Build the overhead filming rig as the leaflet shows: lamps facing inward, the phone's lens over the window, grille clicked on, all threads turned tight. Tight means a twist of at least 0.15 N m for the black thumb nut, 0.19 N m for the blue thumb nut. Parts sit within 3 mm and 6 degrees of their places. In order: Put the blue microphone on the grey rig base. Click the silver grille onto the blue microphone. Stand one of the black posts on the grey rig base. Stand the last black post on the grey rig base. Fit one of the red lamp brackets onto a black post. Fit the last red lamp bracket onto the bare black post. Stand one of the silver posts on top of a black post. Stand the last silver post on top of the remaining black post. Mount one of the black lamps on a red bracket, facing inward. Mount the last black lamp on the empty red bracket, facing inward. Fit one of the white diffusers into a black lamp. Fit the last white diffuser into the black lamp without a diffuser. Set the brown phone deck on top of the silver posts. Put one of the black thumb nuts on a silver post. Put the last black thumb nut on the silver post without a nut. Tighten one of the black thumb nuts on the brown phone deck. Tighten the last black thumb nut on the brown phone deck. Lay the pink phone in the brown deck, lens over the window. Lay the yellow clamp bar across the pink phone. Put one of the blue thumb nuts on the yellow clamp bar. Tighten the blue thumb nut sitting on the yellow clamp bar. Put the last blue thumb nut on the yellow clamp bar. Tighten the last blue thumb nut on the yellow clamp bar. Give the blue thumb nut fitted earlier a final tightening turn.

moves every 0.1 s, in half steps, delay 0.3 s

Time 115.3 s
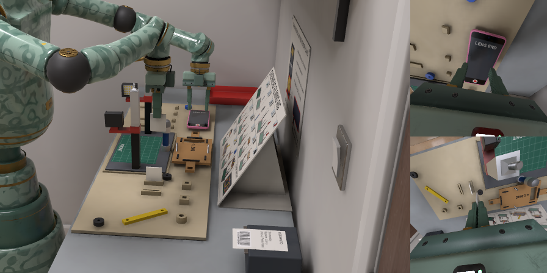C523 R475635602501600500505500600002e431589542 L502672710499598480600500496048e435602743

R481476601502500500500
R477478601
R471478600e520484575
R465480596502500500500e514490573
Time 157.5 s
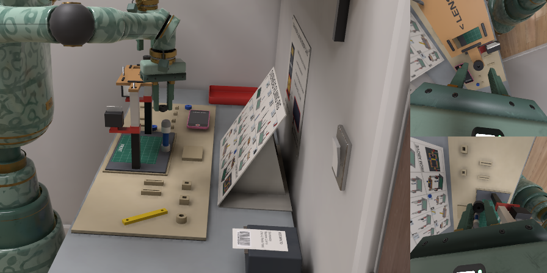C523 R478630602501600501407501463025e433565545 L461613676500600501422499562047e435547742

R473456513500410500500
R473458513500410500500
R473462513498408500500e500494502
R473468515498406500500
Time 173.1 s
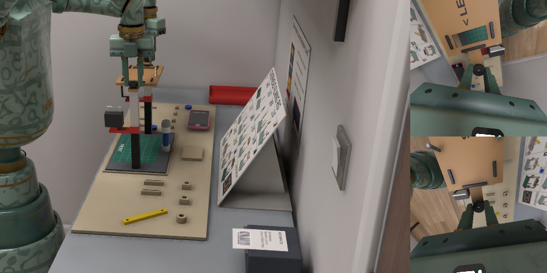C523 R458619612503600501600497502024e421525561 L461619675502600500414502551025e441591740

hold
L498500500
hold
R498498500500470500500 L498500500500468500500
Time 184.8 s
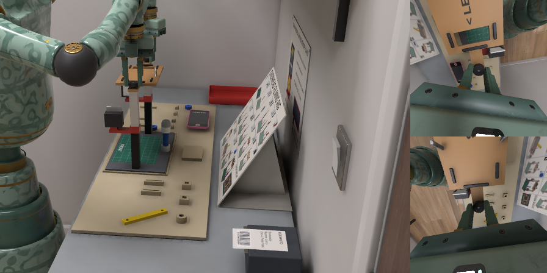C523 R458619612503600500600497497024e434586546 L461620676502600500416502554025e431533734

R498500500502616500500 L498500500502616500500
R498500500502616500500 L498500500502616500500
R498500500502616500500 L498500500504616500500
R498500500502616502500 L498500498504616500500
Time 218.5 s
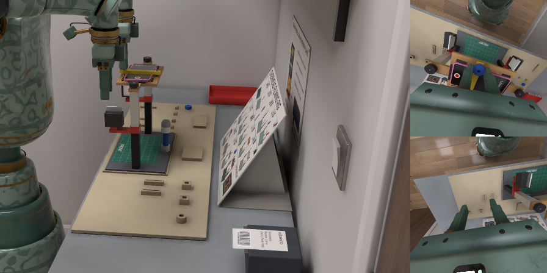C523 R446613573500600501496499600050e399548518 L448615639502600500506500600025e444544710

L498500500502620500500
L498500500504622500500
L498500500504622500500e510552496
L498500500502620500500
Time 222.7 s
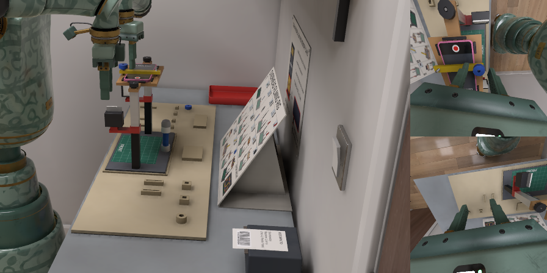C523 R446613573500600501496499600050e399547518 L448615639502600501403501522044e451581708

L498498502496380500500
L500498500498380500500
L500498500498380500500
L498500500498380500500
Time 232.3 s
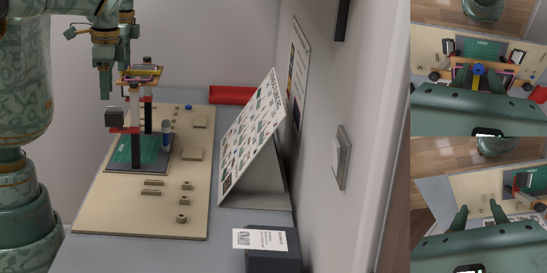C523 R446613573500600501496499600050e399548518 L448616639501600501502499600044e434527702

L498498500498388500476
L500498500498430500500
L500498502498474500500
hold
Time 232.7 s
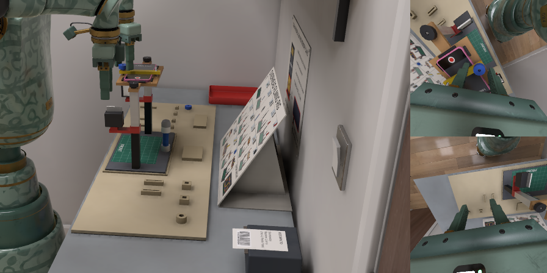C523 R446613573500600501496499600050e399547518 L448616639502600501423501564044e432524700

L498500500500508500500
L498500500502550500492
L498500500502596500500
L500500500502618500500
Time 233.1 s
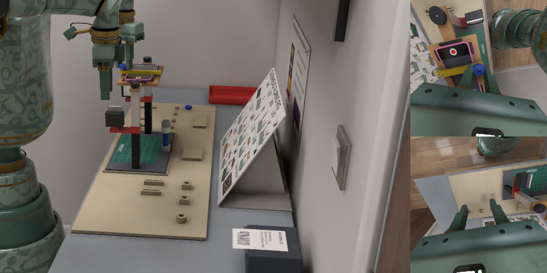C523 R446613573500600501496499600050e399548518 L448616640502600500412501547025e429521698

L500500500502620500500
L498500500502620500500
L498500500502620502500
L498500500502620502500
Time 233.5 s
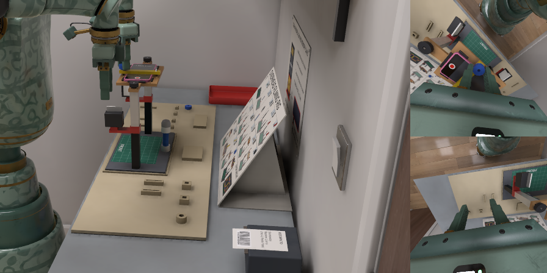C523 R446613573500600501496499600050e399548518 L448616639502600501462500592025e434528703

L500500500502620500500
L498500500502620500500
L498500500504622502500
L498500500504622500500
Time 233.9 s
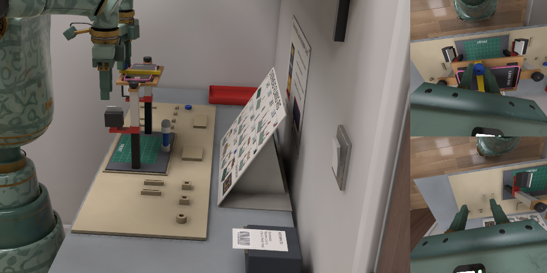C523 R446613573500600501496499600050e399548518 L448616639502600500548499588025e442539708

L498500500502620500500
L498500500502620502500
L498500500504620502500
L498500500504620500500
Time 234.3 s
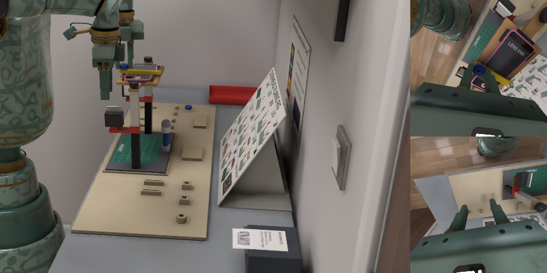C523 R446613573500600501496499600050e399548518 L448616639502600500598498517025e446550711

L498500500502620500500
L498500500502622500500e508554498
L498500500502622500500
L498500500502620500500e506558492
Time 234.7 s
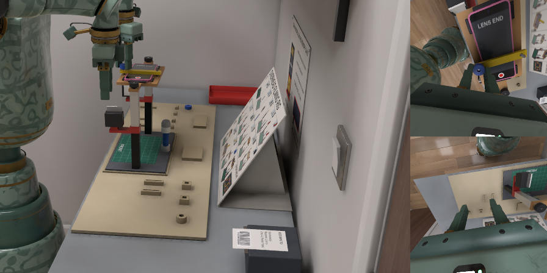C523 R446613573500600501496499600050e399548518 L448616639502600501576499434025e449560711

L498502500504620500500
L500502500504620500500
L498500500504620502500
L498500500504622500500e500526492
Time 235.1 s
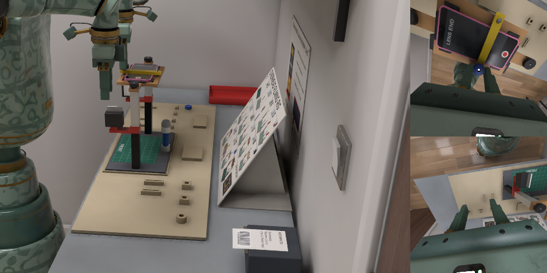C523 R446613573500600501496499600050e399547518 L448616639502600500496500400025e450572711

L498500500502622500500e500512496
L500498500502620502500e500502500
L500498500502620502500e498504498
L500500498502622500500e498506498
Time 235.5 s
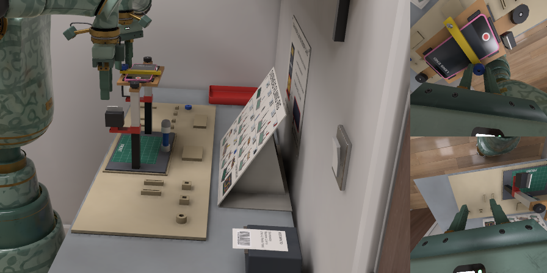C523 R446613573500600501496499600050e399548518 L448616639502600501419502441025e451580708

L498500498502622500500e500510496
L498498500502620500500
L498498500504612502500
L498498500502572500500
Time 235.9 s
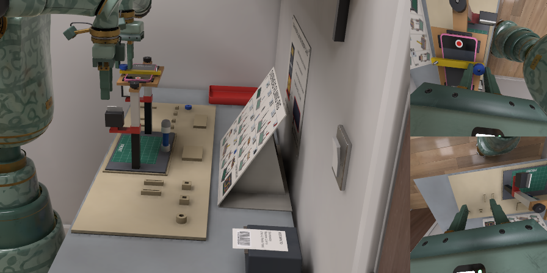C523 R446613573500600501496499600050e399547518 L448616639502600500403502526025e450581708

L498500500
L498500500500504500500
hold
L498498500500500502519
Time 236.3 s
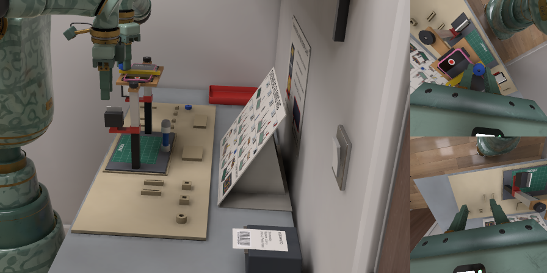C523 R446613573500600501496499600050e399548518 L448616639502600500439501579025e450586706

hold
L500500500500500500500
hold
L500500500500492500500
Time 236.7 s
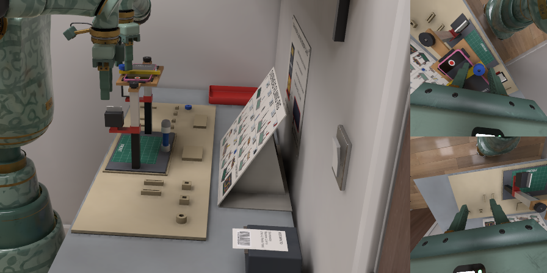C523 R446613573500600501496499600050e399548518 L448615639502600500439501579044e450587706

L498498500500452500500
L498498502498410500500
L498498502498390498500e503462514
L500500502498386498500
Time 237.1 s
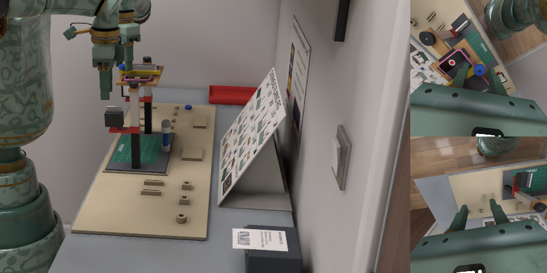C523 R446613573500600501496499600050e399548518 L448616639502600500434501575044e450586706

L498500500496386500500
L498498500496386500500
L500498500496386500500
L500498500498384500500
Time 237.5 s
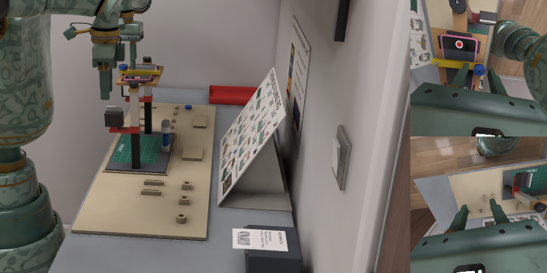C523 R446613573500600501496499600050e399548518 L448616639502600501400502505044e451578709

L498498500498384500500
L498498500498386500500e494458500
L498498500498386498500
L500498500498386498500
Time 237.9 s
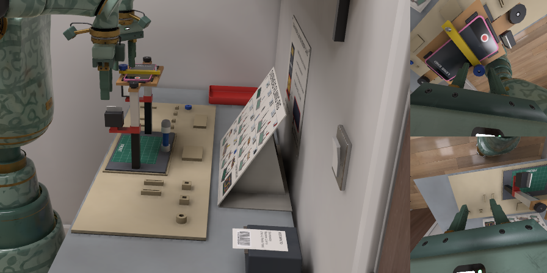C523 R446613573500600501496499600050e399548518 L448616639502600501431502428044e450567711

L500498500496386500500
L498500500496386500500
L498498500498386500500
L500498500498386500500
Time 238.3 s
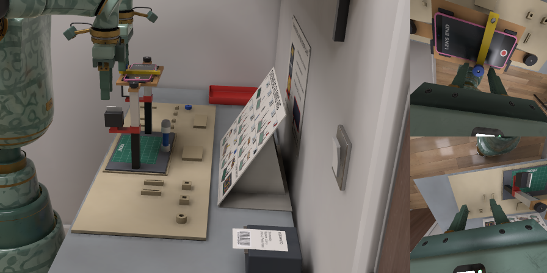C523 R446613573500600501496499600050e399548518 L448616639502600501508501400044e448557711

L500498500498386500500
L500500500498386500500
L500498500498386500500
L500498500498394500475
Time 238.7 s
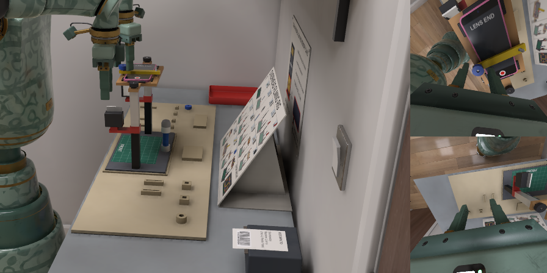C523 R446613573500600501496499600050e399548518 L448616639502600501580499440044e445547710

L498498500498432500500
hold
hold
L500500502500508500500
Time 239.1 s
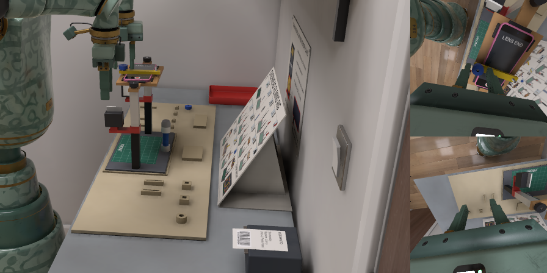C523 R446613573500600501496499600050e399548518 L448616639501600501599498515025e440537707

L500500502500548500492
L498500500502590500500
L498500500502610500500e523544513
L500500500502614500500
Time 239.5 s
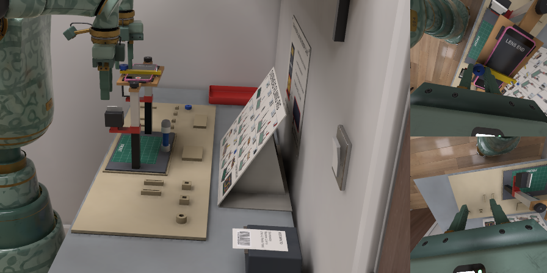C523 R446613573500600501496499600050e399548518 L448616639501600501599499513025e440536707

L498500500502616500500
L498500500502614500500
L500500500502614500500
L500500500502614500500
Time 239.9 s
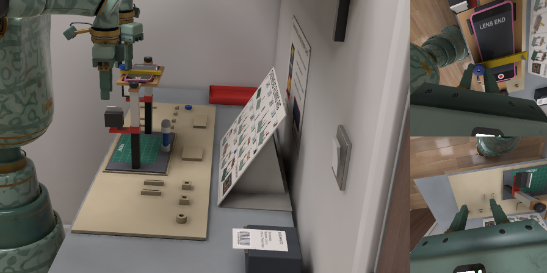C523 R446613573500600501496499600050e399548518 L448616639502600501578499438025e444545709

L498500500502616502500
L498500500502616502500
L498500500502614500500
L498500500502614500500
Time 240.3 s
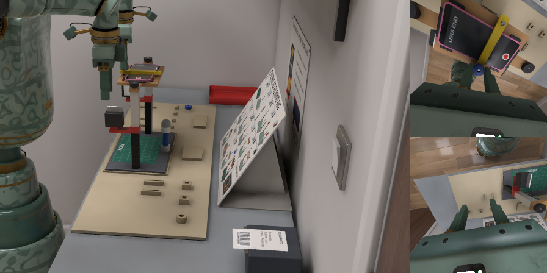C523 R446613573500600501496499600050e399548518 L448616639502600501505500400025e448555711

L498500500502614500500
L500500500502614500500
L500500500502614500500
L498500500504614500500
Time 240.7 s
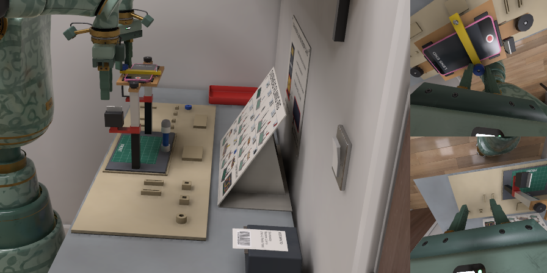C523 R446613573500600501496499600050e399548518 L448616639502600500428502430025e450566711

L498500500504616500500
L498500500502616502500e497552486
L500500500502614502500
L500500500502606500500
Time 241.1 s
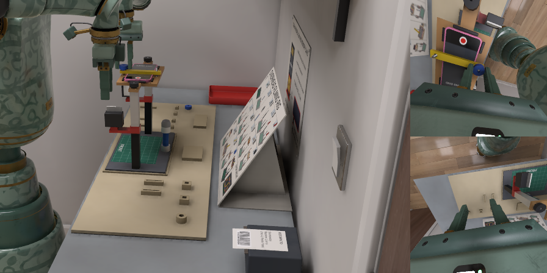C523 R446613573500600501496499600050e399548518 L448616639502600501400502508025e451576710

L498500498502568500500
hold
hold
hold
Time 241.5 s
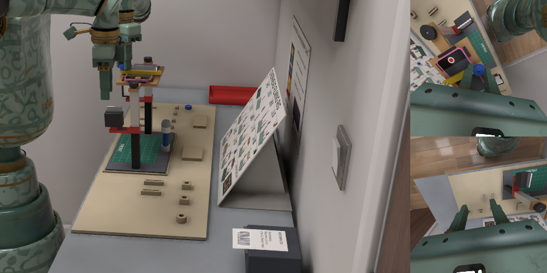C523 R446613573500600501496499600050e399547518 L448616639502600500435502576025e450585707

hold
L498500502500500500521
hold
L500498500
L500498500
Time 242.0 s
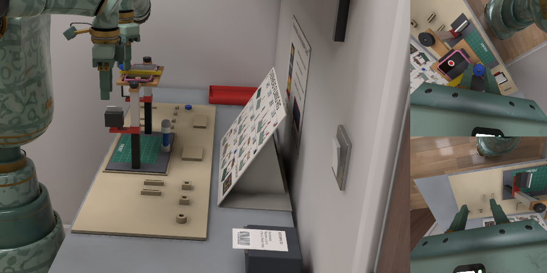C523 R446613573500600501496499600050e399547518 L448616639502600500439501579025e450586707

hold
L498492500
L498484500
L500476500
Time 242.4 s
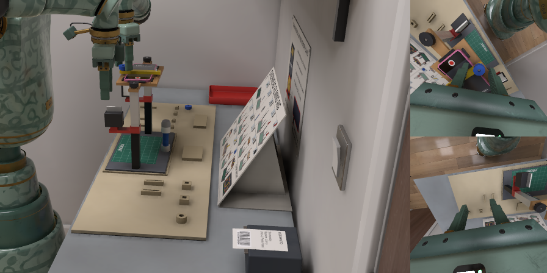C523 R446613573500600501496499600050e399547518 L448616639502600500439501579046e450586707

L500472504500498500503
L507464516500490500500
L514460533500480502500
L525470557500466502500
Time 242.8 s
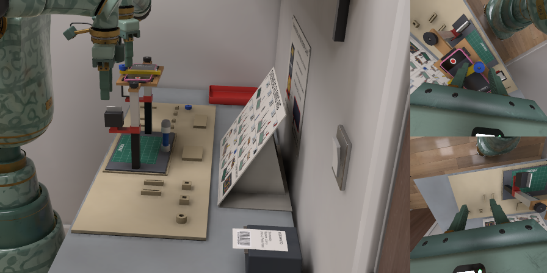C523 R446613573500600501496499600050e399547518 L448612639502600500439501579046e450583707

L532486574500452500500e492484571
L536496584500446500500
L536498584500446500500
L536500584500448500500
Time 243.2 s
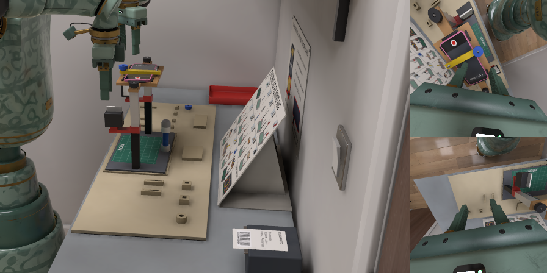C523 R446613573500600501496499600050e399547518 L452605648502600500425501566049e450576714

L536502584500448500500
L536504584500446502500
L538506584500446500500
L536512582500448500500
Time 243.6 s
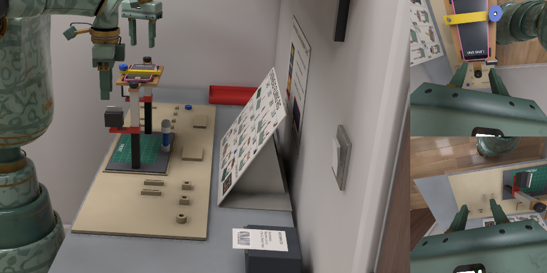C523 R446613573500600501496499600050e399548518 L460606666501600500405501531049e446574731

L534522580500450500500
L532542572500454500500
L529560565500458500500
L527570563500460500500
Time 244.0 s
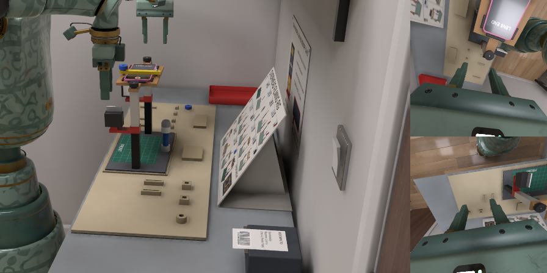C523 R446613573500600501496499600050e399548518 L468608683501600500400501492049e440574745

L525572561500462500500
L525572561500462500500
L527572561500462498500
L527574561502462498500
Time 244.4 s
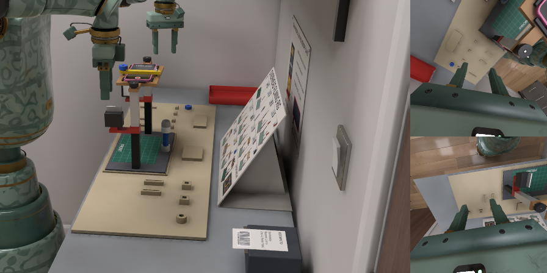C523 R446613573500600501496499600050e399548518 L474621698500600500408500462049e433582754

L525574561502462500500
L525574559500462500500
L527574559500462498500
L527574559500464498500
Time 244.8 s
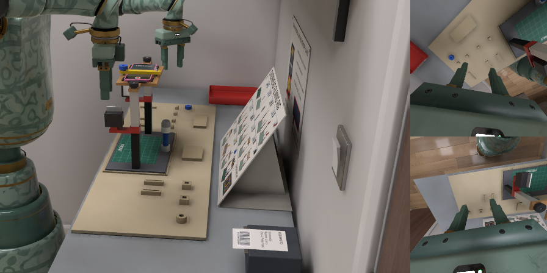C523 R446613573500600501496499600050e399548518 L480637710500600500422500437049e427590758

L525574557500464498500
L525576557500462498500
L527576557500462498500
L527574555500466500500
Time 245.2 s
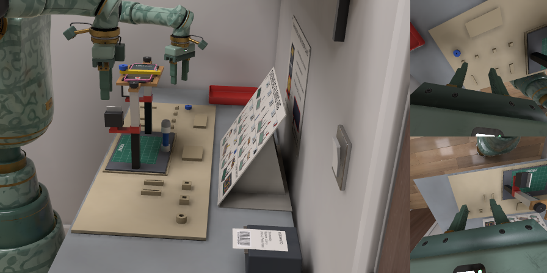C523 R446613573500600501496499600050e399548518 L486653723499600500442500418049e424597760

L525568551500468500500
L518552537500474498500
L511534523500484498500
L506516510502492498500
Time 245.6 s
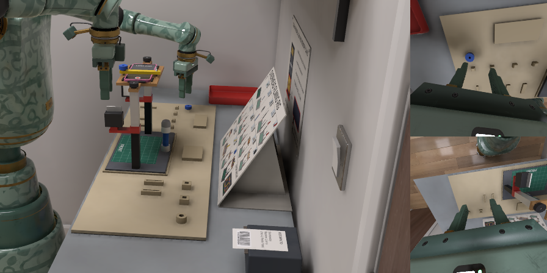C523 R446613573500600501496499600050e399548518 L491669735498600500466499406049e423603757

hold
hold
hold
L500516500
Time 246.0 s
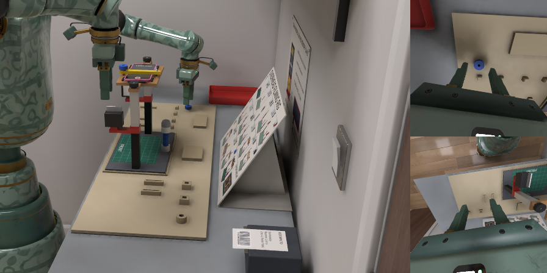C523 R446613573500600501496499600050e399548518 L493676740499600500477500403049e424606755

L500530500498502498500
L500528498
L500516500
L498508500
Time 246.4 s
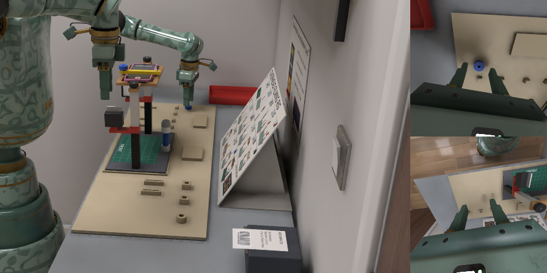C523 R446613573500600501496499600050e399548518 L493678740499600500477500403049e424607754

L498504500500500500460
L500502500500500500460
L500500500500500500472
hold
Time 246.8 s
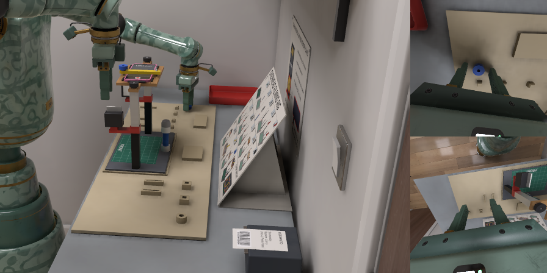C523 R446613573500600501496499600050e399548518 L493682740500600500476500403044e424609753

L500498500
L500488500
L498476498500496500500
L495460486500484500500
L493446472500470500500
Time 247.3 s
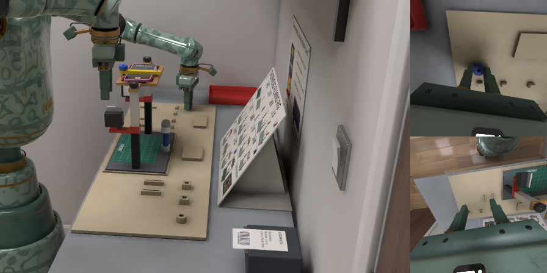C523 R446613573500600501496499600050e399548518 L493682740500600500476500403025e424609753

L490438458500454500500
L487438449500444502500
L487438443498438502500
L487440443498438500500
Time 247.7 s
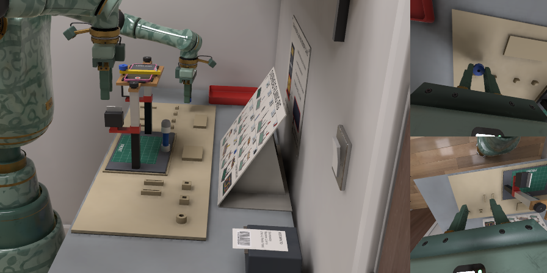C523 R446613573500600501496499600050e399548518 L492672736500600500492500400025e423606755

L487440443500436500500
L487438441500436502500
L487438441498436502500
L487440441498436502500
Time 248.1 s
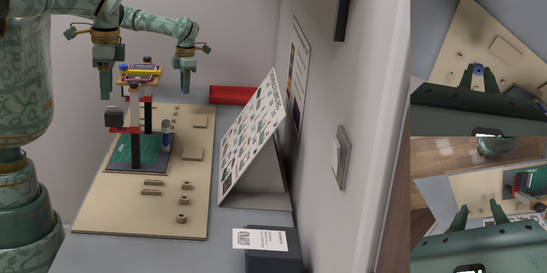C523 R446613573500600501496499600050e399548518 L490660724501600500536500407025e424601757

L485442441498436502500
L485442441500436500500
L487442441500436500500
L487442441498434502500
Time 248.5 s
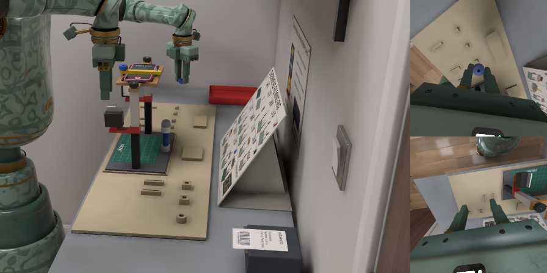C523 R446613573500600501496499600050e399548518 L487647712500600500574500433025e428595756

L487442441498434502500
L487442441498434500500
L487444439500436500500
L485446441500434500500
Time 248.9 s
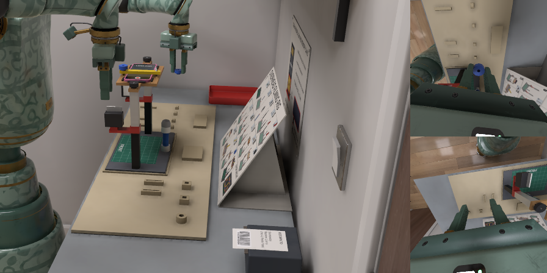C523 R446613573500600501496499600050e399548518 L484635699500600500597500475025e433587752

L485446441498434500500
L487446441498434500500
L487446441498434500500
L487448439498432500500
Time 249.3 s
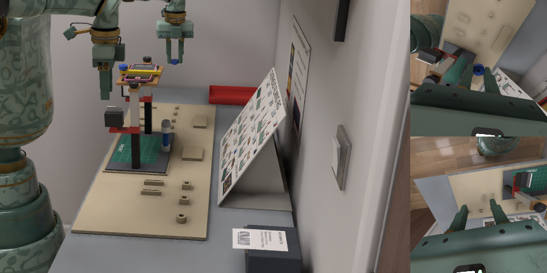C523 R446613573500600501496499600050e399548518 L482623687501600501597499523025e439576746

L485460437498430500500
L485472435498428500500
L485482433498426500500
L484486431498424500500
